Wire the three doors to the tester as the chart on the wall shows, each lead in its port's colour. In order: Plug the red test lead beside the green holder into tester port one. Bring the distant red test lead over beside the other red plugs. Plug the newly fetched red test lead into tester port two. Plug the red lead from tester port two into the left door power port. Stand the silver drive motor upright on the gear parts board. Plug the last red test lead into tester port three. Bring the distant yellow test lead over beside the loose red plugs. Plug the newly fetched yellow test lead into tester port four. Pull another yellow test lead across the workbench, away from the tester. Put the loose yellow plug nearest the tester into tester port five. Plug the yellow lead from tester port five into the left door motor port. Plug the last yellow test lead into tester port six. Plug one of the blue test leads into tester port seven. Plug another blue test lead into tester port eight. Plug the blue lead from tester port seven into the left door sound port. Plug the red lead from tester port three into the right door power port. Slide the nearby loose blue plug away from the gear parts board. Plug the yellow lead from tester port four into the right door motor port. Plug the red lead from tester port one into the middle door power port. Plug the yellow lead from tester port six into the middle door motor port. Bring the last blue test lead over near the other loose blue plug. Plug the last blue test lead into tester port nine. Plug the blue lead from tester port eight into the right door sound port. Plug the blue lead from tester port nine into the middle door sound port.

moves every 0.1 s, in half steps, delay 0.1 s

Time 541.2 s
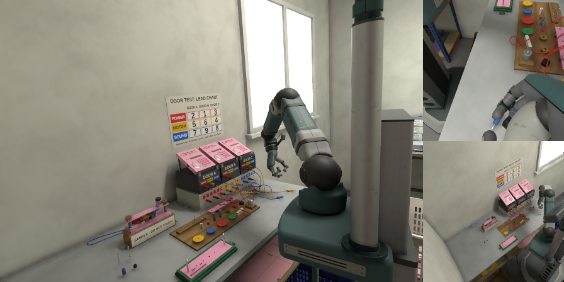C510 R592606533552582478430526433010t517529606i518565608m506544574e583516488

R540554558474450549500
R524554537484468533500
R509554519492484518500
R499548508
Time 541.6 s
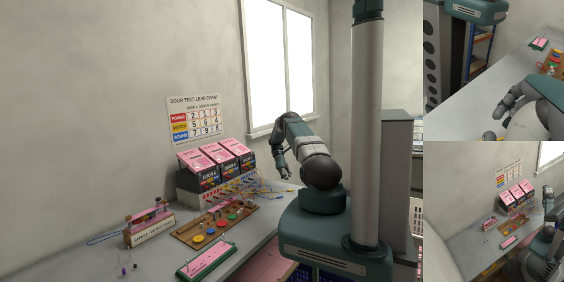C510 R598618542535590476446499416010t517529606i518565608m506544574e587537498

R497538503
R497522500
hold
hold
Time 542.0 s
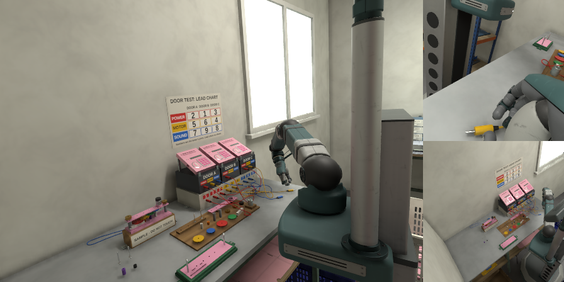C510 R598623542535591477446499416010t517529606i518565608m506544574e587540500

hold
R499506496502494506500i500499500
R498514489505488512500
R497524481507484515500
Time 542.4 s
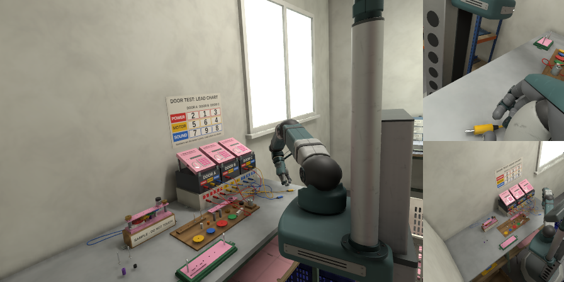C510 R598624542533592479449499414010t517529606i518565608m506544574e587538499

R496528480509482516500
R497530487506486510500
R499526496504494505500
R502520499
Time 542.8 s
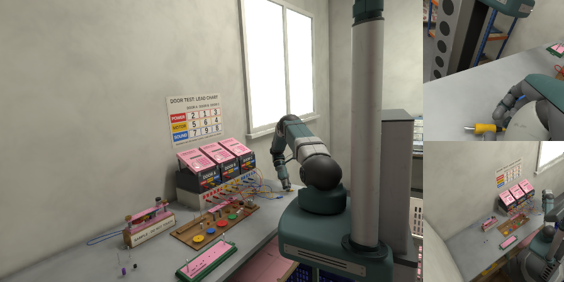C510 R597631539527595487458499409010t517529606i518565608m506544574e587535498

R502510499
R500504500
hold
hold
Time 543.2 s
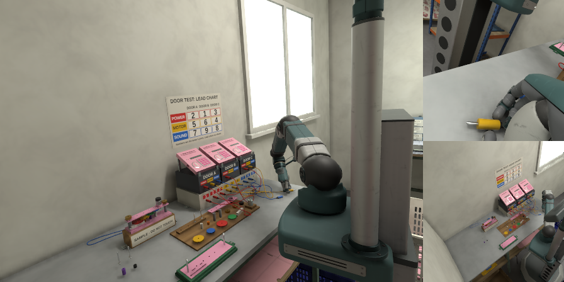C510 R597632539527595487458499409010t517529606i518565608m506544574e587536498

Rt500499501
R502502499t500504501i500495500
R502502496
R502502493i501495500
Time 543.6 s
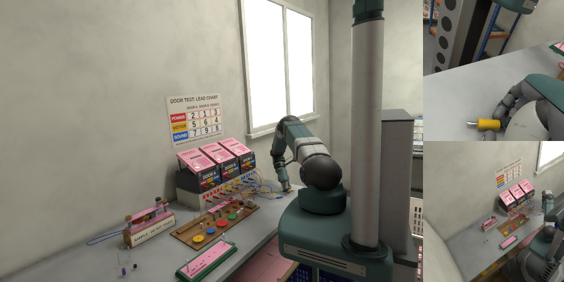C510 R597632539527595487458499409007t518531606i518562608m506544574e587535498

R502502493t500503500i501495500
R503502492i501495500
R503502492t500498500i500499500
R503502492t500500499i500499498m500500499
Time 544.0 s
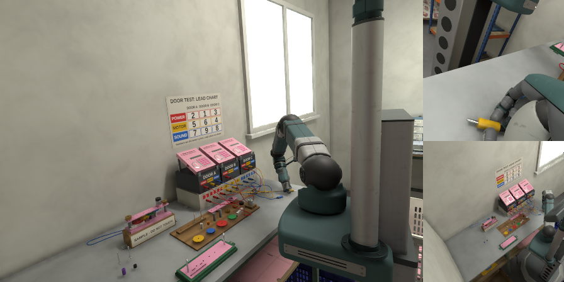C510 R597632537527596487458499409002t518533606i519558608m506544574e588534497

Rt500503498i500497497m500500497
Rt501504498
Rt501505499i501495499m500500497
Rt500503500i500497500m500500497
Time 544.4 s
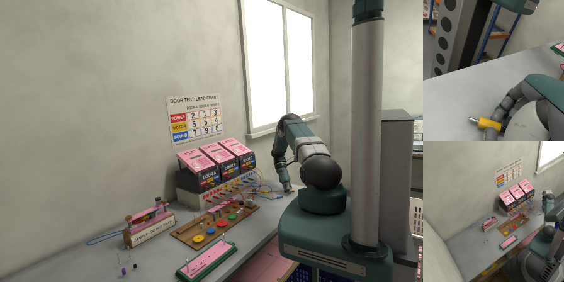C510 R597632537526596487458499409001t518534605i519557607m507544571e588534497

R500500500500500500500t500501500i500498500m500500497
Rm500500497
Rt500503498i501497498m500500497
Rm500500497
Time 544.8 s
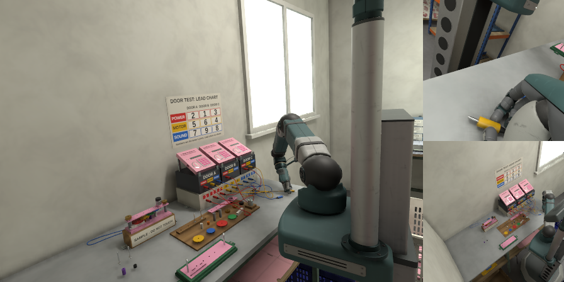C510 R597632537526596487458499409001t518534606i518557608m507544568e588534497

R500502500499502498500t500502499m500500497
R502502499497504497500i500497499
R503502500498508494500m500501498
R504502499494512490500t500503499i500496499
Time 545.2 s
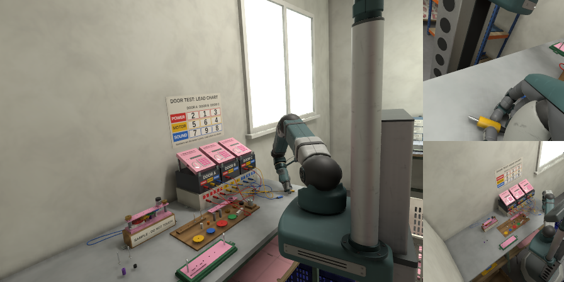C510 R598632537528595485456499410001t518534606i519557607m507544565e588535498

R507502499491518487500t500504498i501495498
R510502499490522482500t500505498m500500499
R513502499487524479500t500506497i501494497
R513502499487522482500i501493497
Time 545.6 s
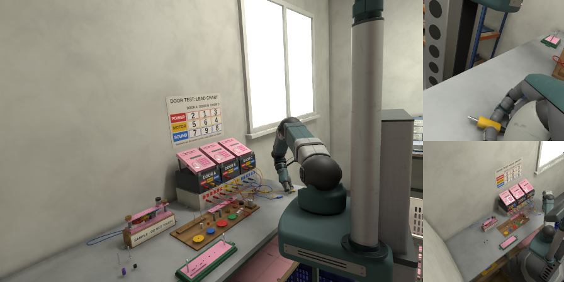C510 R599632536535590476445499417001t518534606i519557607m507545563e589541500

R513504499490518485500t500507496i501493496
R516502497492514491500t501508496i502492496
R519500497496510495500
R517500498499506498500
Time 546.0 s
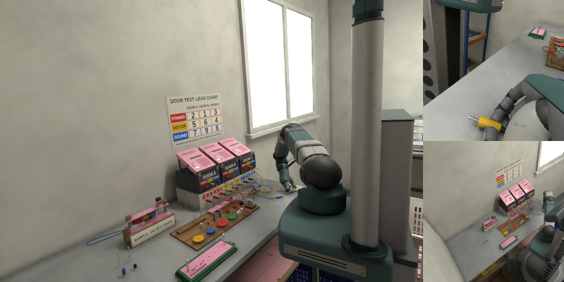C510 R603632535540585465435499424001t518535606i519556607m507545563e591545500

R516500500499504498500
R513500499500504500500t500506497i499495498
R510500499t500503499i499497500
R507498499500502500500
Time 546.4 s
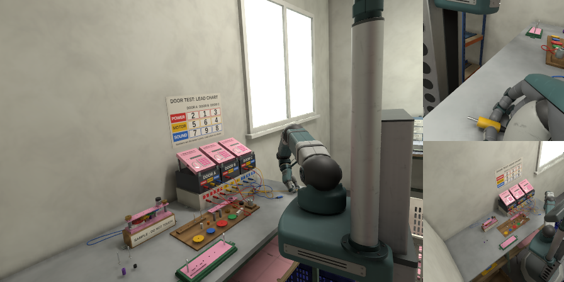C510 R606632535539585464433499426001t518535606i519556607m507545563e593546500

R503500500
Ri501496498
hold
Rt500504498
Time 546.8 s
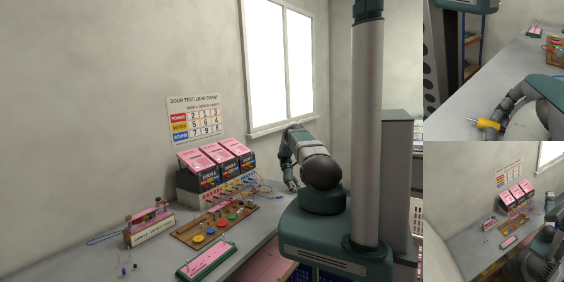C510 R607632535539584463432499426002t518534606i519557608m507545563e593546500

hold
Rm500500501
Rt501505497i501495497
Rt501509496i501492496
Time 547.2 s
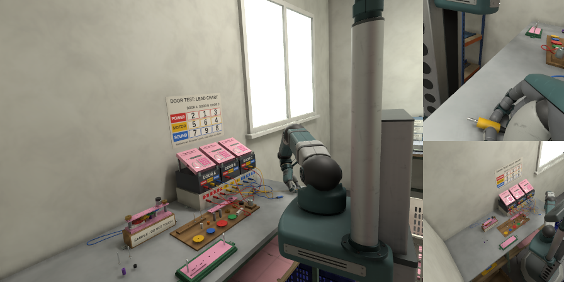C510 R607632535539584463432499426001t518534606i519556608m507545564e593546500

R500498500t501510495i502491495
R504490499503502497500m500500499
R509480498506504498500
R513472499509506495500
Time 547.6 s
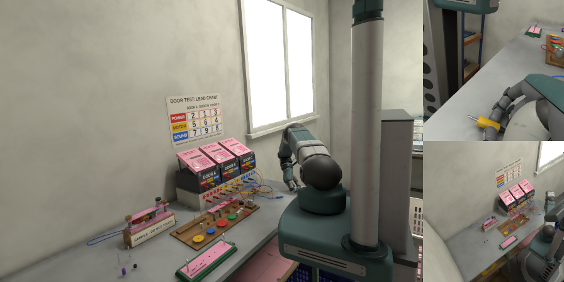C510 R608629535539585465431502428000t518535606i521556607m507545563e594543500

R514468501510508494500
R511466501513510491500
R504462499517516486500
R490454498525526473500
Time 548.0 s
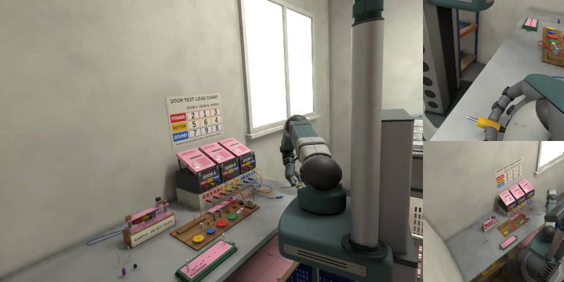C510 R610623535543585469426513434000t518535606i521556607m507545563e595532496

R476446497531536465500
R466440498537548460500t502511494i500490495
R465440499541556462500t502513493i500488494
R463448497542564466500t502516491i500486492
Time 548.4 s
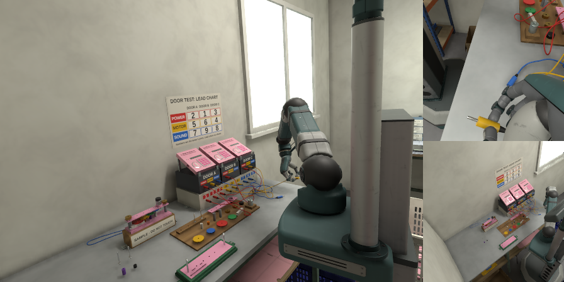C510 R602609535557578474418552474000t518535606i521555608m507545563e589512485

R461460494540572470500t502518489i501485490
R458470494538576477500t503520488i502483489
R456474496538578483500t503521487i503482488
R456474496539580490500
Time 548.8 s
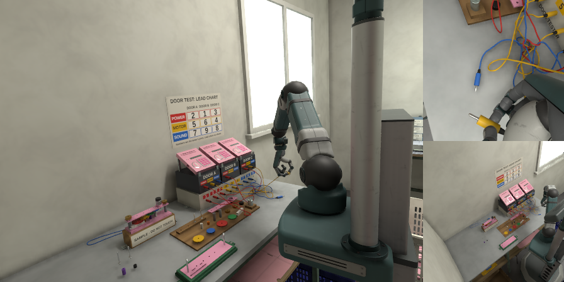C510 R592603534552577464430563534000t519536606i519555608m507545563e585498473

R455476494536582495500
R451480492531584502500
R447484491528584508500
R444486490525584513500
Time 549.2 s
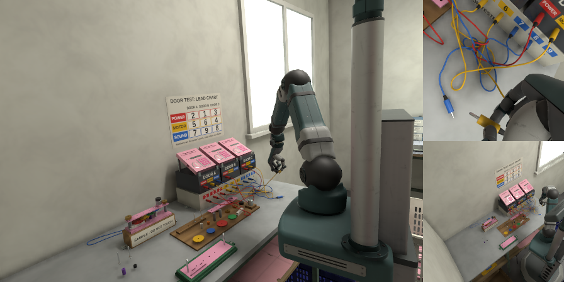C510 R581599532526587458465549580000t519536606i519555608m507545563e582490461

R441486490523584517500
R438488490521584521500
R438490490520584525500
R434492491515582529500
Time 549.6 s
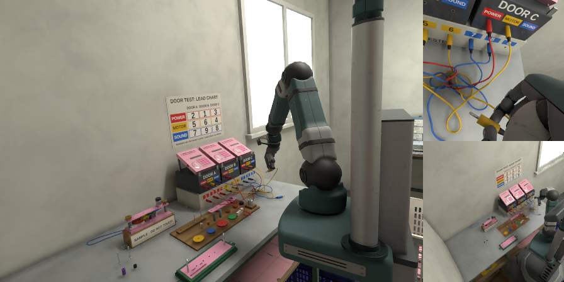C510 R567597530488594467512534593000t519536606i519555608m507545563e580485451

R428496494509580532500
R424498498502578533500
R422500499496574532500
R423504500492570531500
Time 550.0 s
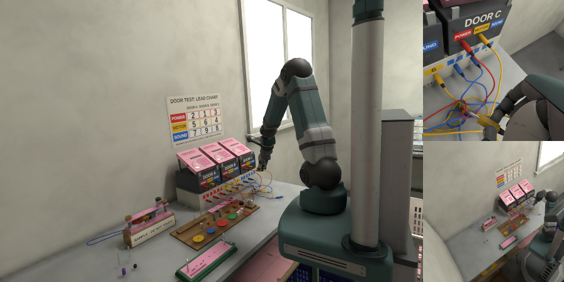C510 R551597531453587485551541575000t519536606i519555608m507545563e577484448

R425508505488566526500
R430516514483558520500
R436522521481546514500
R447524525485528507500
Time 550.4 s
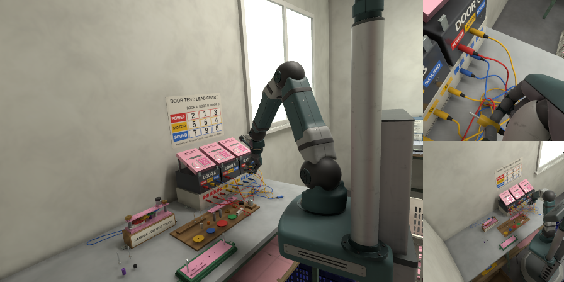C510 R536600534438579496569556546000t519536606i519555608m507545563e572487453

R459522525491512502500
R469520525
R477516520
Rt502519487
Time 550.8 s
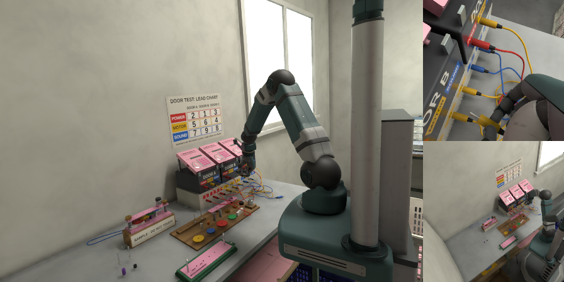C510 R531604539438578495570558543000t519536606i519555608m507545563e567491460

R497502503t501516490i503486491m500501499
Rt500512493i502489493m500501498
Rt500509495i502492495m500501499
hold
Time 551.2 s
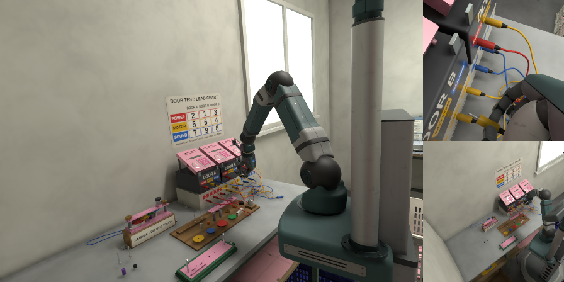C510 R530604539438578496569558543000t518535606i522556608m507546561e567491461

Ri499491495m500500501
hold
R500500500500500500500
R498500501497498497500
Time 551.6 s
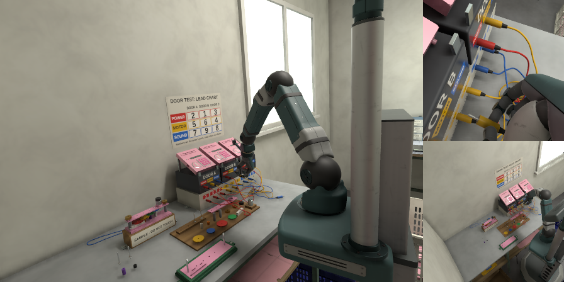C510 R530604539438578495569558543000t518535606i520556608m507546562e567491461

R497498503493494495500
R494500505486490493500
R490500506482486492500
R488500508481484490500
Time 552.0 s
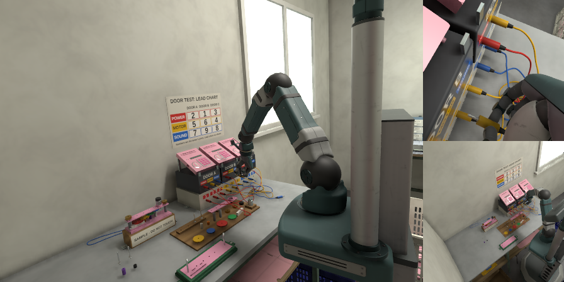C510 R529604539442580485569558542000t518535606i520556608m507546562e566494464

R488500508482484492500
R489500509486488493500
R488500511492494497500
R492500507
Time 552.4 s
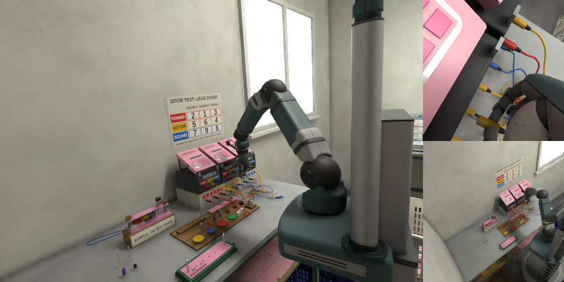C510 R527604541447580472568560542000t518535606i520556608m507546562e563498469

hold
R500500500
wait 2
R497502500504502502500
R497504500505504503500
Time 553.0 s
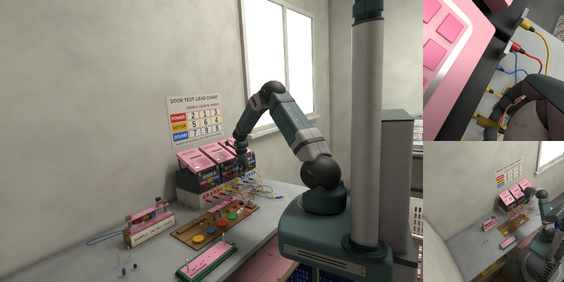C510 R527604541447580473568560542000t518535606i520556608m507546562e563498469

R496504501504504502500
R495500504
R495500504
R495500504
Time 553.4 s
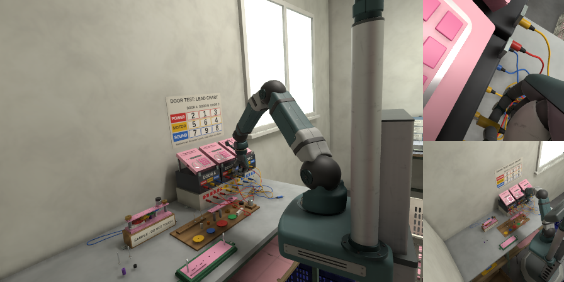C510 R526605542446580475568559542000t518535606i520556608m507546562e563498469

R495500504
R494500505t503511494i501489494
Rt503514492i501487492
Rt504516491i501485491
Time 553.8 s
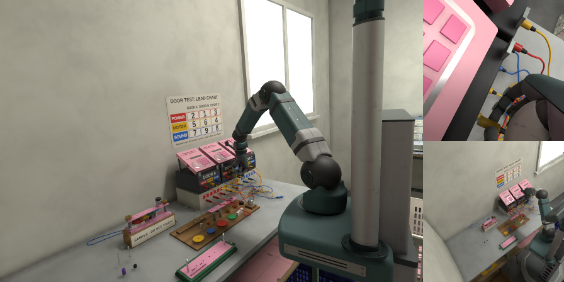C510 R525605542446580475569559542000t517536606i522556608m507546562e563499470

Rt504517490i500483489
Rt505519488i503483488
Rt505520487i504482488
R501500502
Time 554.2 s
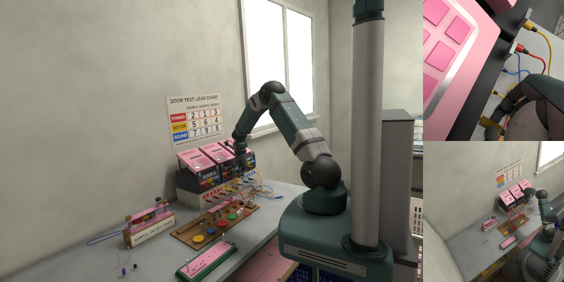C510 R525605542446580475568559542000t517536606i519555608m507546562e562499470

R506500498
R509500495507496502500
R509498492521486506500t503519489i504483489
R506496495525482507500t502515492i503487492
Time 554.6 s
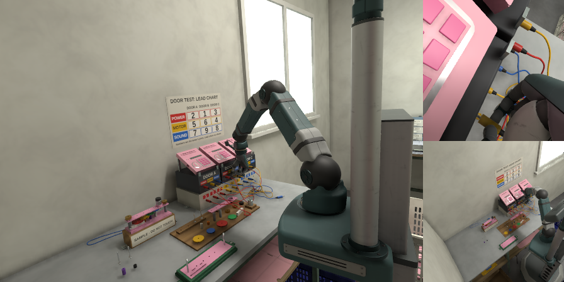C510 R526605542445580477567559546000t519536606i519555608m507546562e564496467

R502498499517488504500t502511495i502490495m500500499
Rt502510495i502491495
R500500503t501509495i502492495
Rm500500501
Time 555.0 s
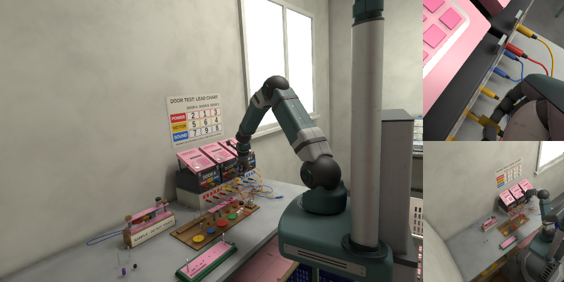C510 R526604542445581481561555557000t520536606i519556608m507546561e565495465

hold
hold
R500500500502494499500
R500498500504488499500
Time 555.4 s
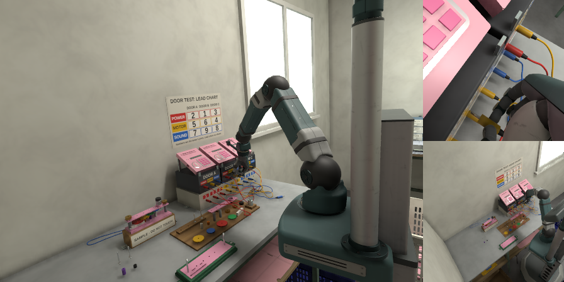C510 R527604542445581481561555557000t520536606i520556608m507546562e565495465

R498498501504490499500
hold
hold
hold
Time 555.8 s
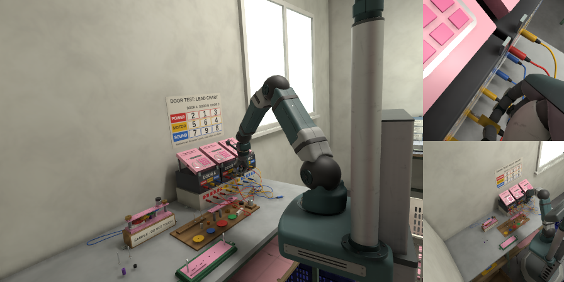C510 R526604542446582480558553561000t520536606i520556608m507546562e565494465

R498500501
hold
R497500503
R495500504
R495500504
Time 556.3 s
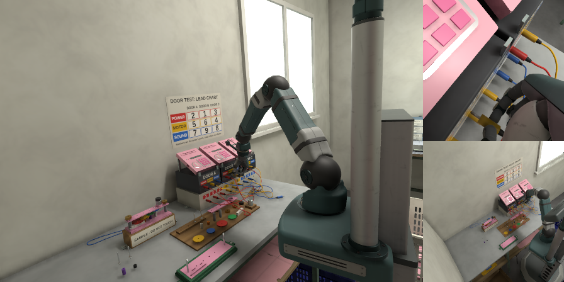C510 R526604542446582480558553561000t519536606i520556608m507546562e565495465

R495500504
R497500503
R497500503
R497500503
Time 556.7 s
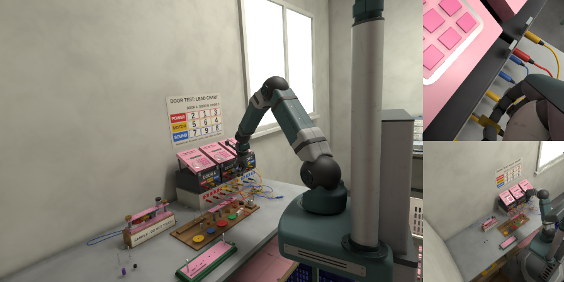C510 R525604543446582480558553561000t519536606i520556608m507546562e564495466

Ri501489493m500499500
Rt502512494i502488492
Rt502514493i502486491
R500500503499500498500t503517490i504484489
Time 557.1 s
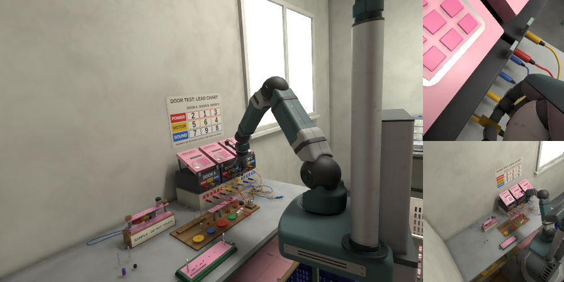C510 R525604543446582480558553561000t519536606i519556608m507545562e564495466

R495500507493500498500t502519489i504482488
R489498512489500496500i504482487
R486498515t503519488
R486500515500500500500
